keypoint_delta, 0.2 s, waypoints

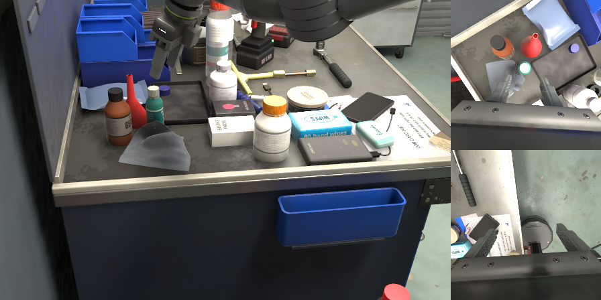R 548 350 1227, 0 100 0, 99 0 15, 110. L -113 432 962, -31 94 16, 44 0 90, 52. Camera 1496, 1 55 84, 100 -3 0

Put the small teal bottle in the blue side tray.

R500500500500499500500500500 L494518503499499495503499503
